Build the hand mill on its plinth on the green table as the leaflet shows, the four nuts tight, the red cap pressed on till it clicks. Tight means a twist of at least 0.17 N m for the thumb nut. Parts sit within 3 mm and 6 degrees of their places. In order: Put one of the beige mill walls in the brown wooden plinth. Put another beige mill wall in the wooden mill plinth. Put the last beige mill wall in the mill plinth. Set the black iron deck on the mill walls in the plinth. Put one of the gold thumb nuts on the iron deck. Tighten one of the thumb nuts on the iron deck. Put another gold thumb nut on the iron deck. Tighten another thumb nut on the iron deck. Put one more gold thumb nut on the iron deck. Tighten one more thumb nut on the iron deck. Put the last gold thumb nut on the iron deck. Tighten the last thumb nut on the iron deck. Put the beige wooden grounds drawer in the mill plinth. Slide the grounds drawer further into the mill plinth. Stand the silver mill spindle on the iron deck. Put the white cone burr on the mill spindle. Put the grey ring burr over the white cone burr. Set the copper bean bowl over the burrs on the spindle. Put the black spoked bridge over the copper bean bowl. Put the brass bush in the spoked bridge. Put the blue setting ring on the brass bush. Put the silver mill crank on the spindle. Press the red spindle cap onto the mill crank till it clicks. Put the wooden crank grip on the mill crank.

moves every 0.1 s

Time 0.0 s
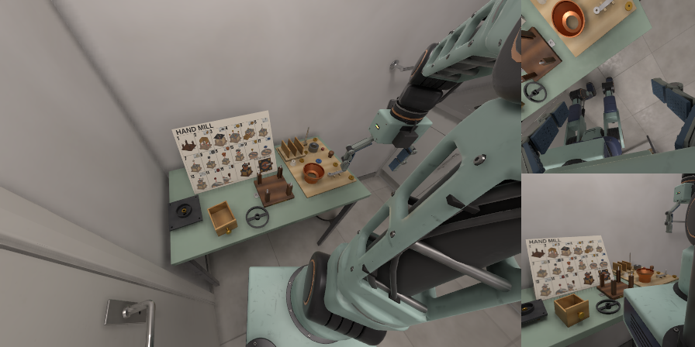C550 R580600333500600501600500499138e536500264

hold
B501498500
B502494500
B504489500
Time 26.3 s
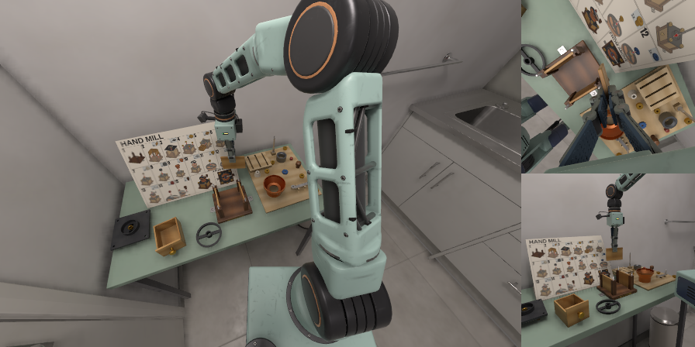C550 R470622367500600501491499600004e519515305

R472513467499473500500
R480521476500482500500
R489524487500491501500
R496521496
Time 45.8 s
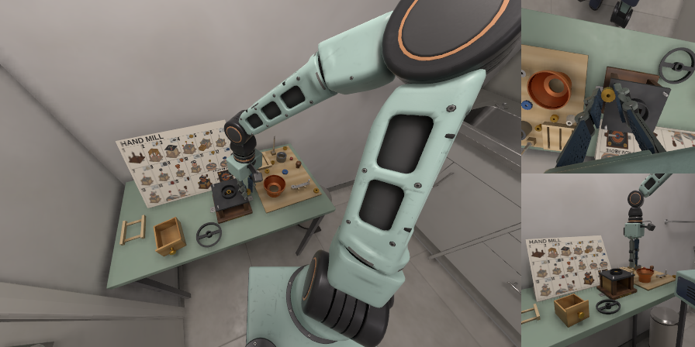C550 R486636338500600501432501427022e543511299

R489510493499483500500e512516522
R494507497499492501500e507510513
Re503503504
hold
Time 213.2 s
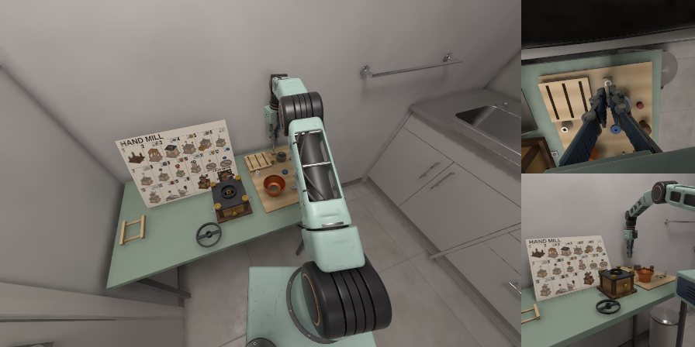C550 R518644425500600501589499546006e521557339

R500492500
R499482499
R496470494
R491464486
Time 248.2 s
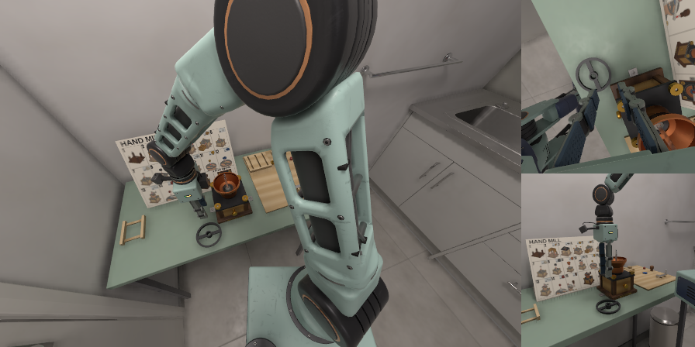C550 R448639320500600500477500597037e504509287

R497547473
R499547478
R501540485
R501530492
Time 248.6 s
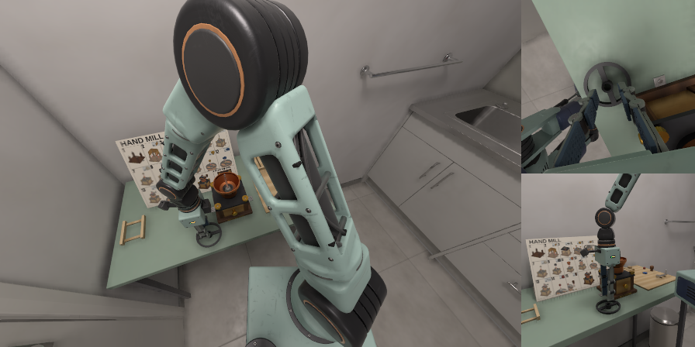C550 R448657311500600500478500597037e494515291

R500517498
R500507500
hold
hold
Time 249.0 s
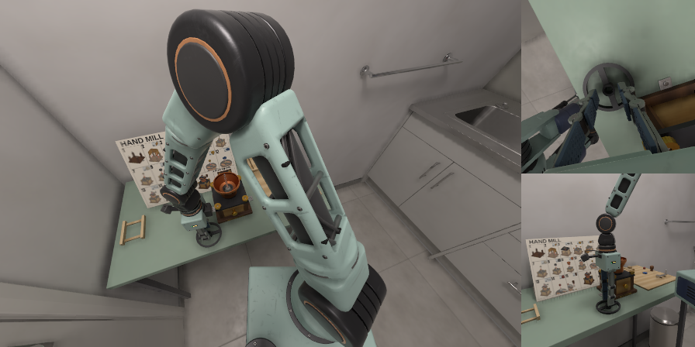C550 R448660311500600500477500597037e491518293

hold
R500506500501499500500
R500512500
R500514500
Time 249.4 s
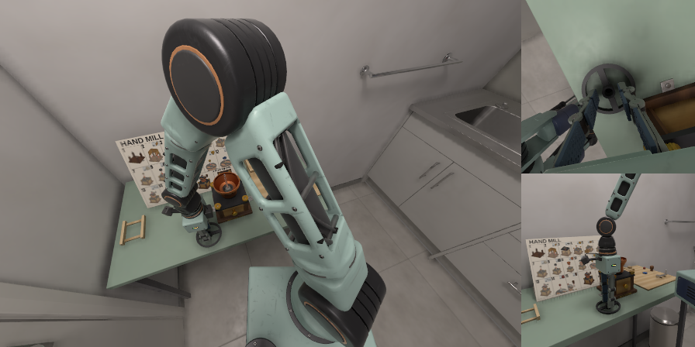C550 R448664311500600501477499597037e490519293

R500512501
R500507500
R500503500
hold
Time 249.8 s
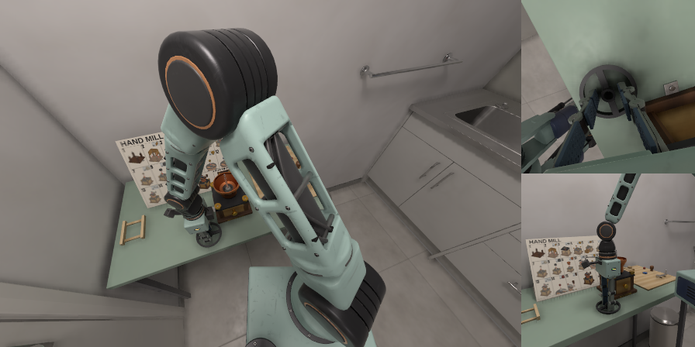C550 R448666311500600501477499597037e487521294

hold
R500500500500500500462
hold
hold
hold
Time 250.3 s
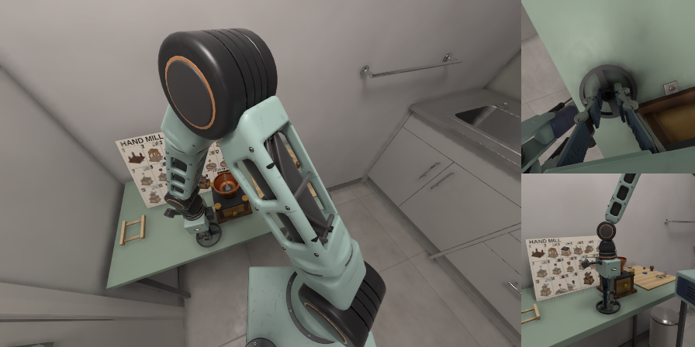C550 R448666311500600501477499597023e487521294

hold
hold
hold
hold
R500492500
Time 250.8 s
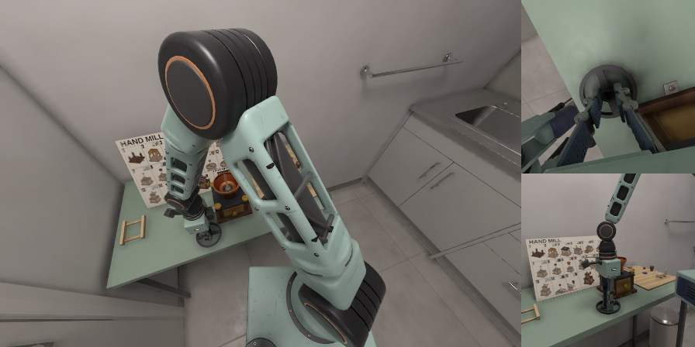C550 R448666311500600501477499597023e487521294

R500483500
R500469500
R500459500
R501452502
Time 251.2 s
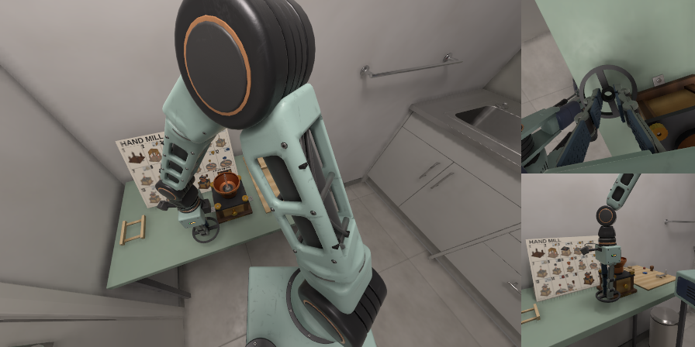C550 R448652311500600501477499597023e495514290

R503449504
R504448508
R506450512
R508452517
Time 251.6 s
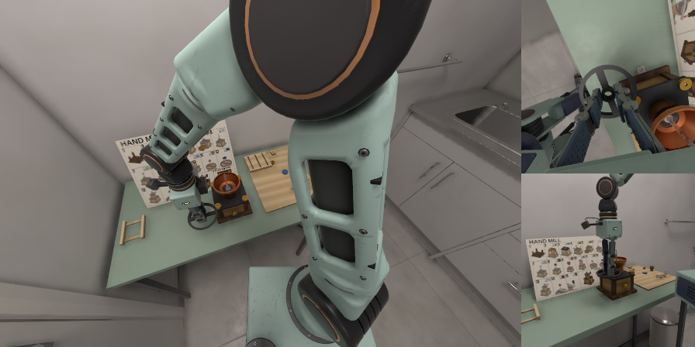C550 R450630315500600501477499597023e508506281

R511454522
R514458528
R517463532
R519470538
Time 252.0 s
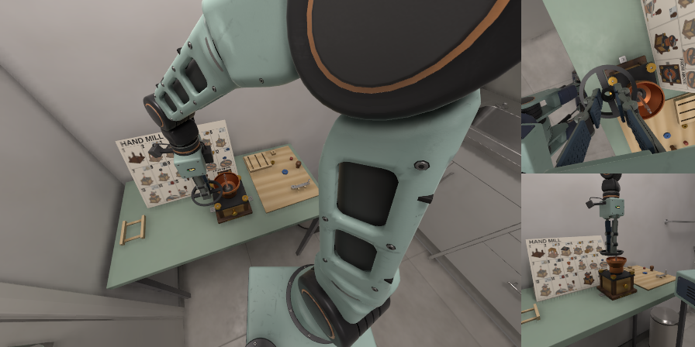C550 R456614325500600501477499597023e515503276

R521478540
R522490541
R520500537501500500500
R514507526
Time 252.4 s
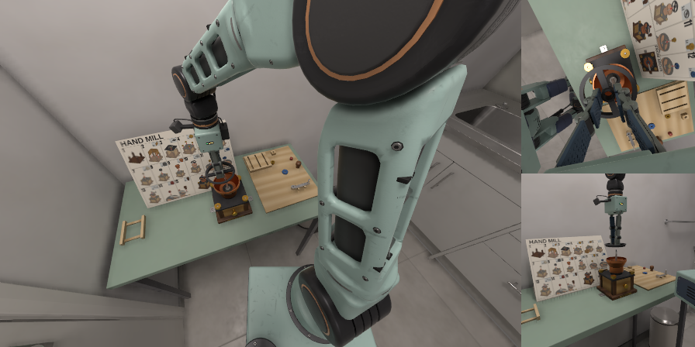C550 R466609344500600501477499597023e517504281

R507511513
R502508505
hold
hold
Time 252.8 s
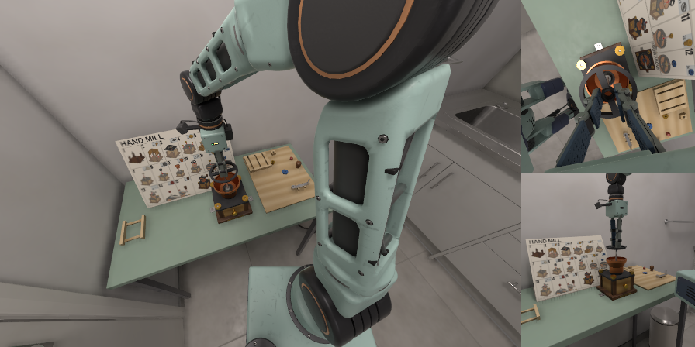C550 R467612346500600501477499597023e517505284

hold
R500500499
R500502498
R500507499
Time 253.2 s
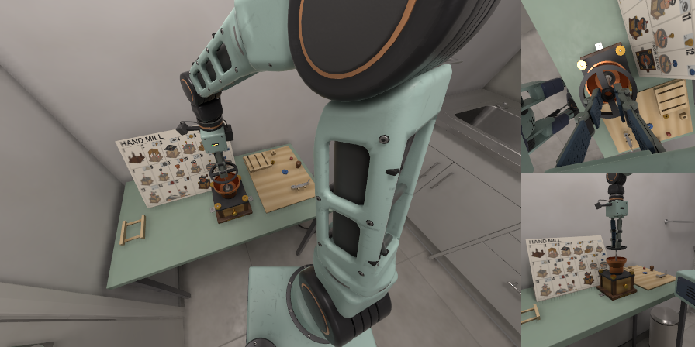C550 R467612345500600501477499597023e517505284

R500512500
R500517500
R500520499e493503505
R500520499
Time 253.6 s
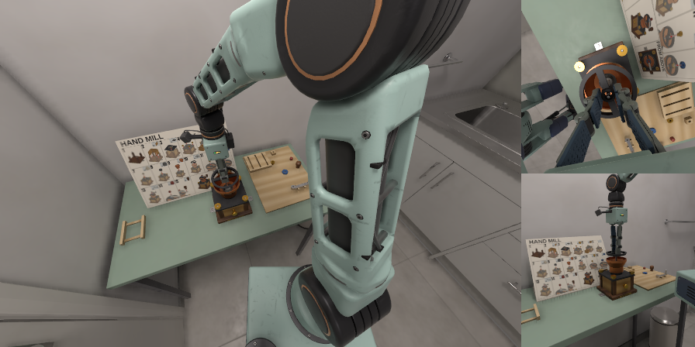C550 R467621345500600501477499597023e515506286

R500517499
R500513500
R500510500
R500505500
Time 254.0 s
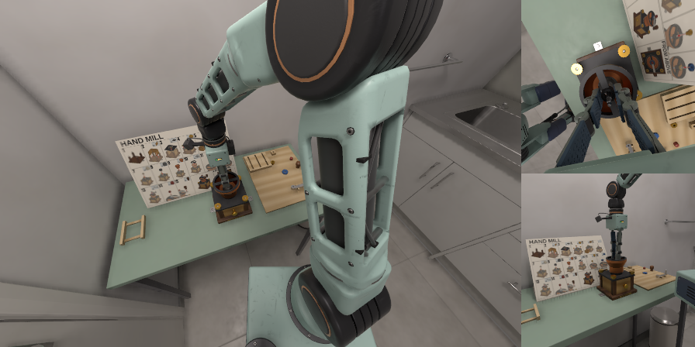C550 R467626345500600501477499597023e513508289

hold
hold
R499499500
hold
